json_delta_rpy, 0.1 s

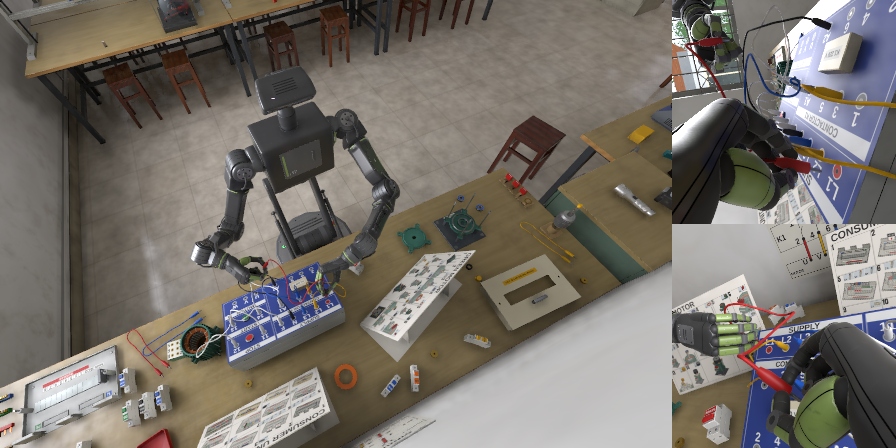R 399 -288 1029, 8 88 -46, 100 -7 5, 0, tips 19 36 106, 19 56 107, 7 45 62, -10 43 56, -22 42 51. L 560 -141 981, 61 -54 -59, 63 77 -5, 0, tips 14 -41 123, 21 -60 126, 4 -51 124, -13 -50 122, -27 -52 109. Base. Camera 901 -230 2018, -47 20 -86, 46 89 -4

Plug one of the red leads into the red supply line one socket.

{"right": {"position": {"x": -3.3, "y": -7.4, "z": -20.1}, "rotation": {"roll": -0.9, "pitch": 0.3, "yaw": 1.4}}, "left": {"position": {"x": 1.4, "y": -0.8, "z": -3.2}, "rotation": {"roll": -0.3, "pitch": -0.2, "yaw": -0.1}}}
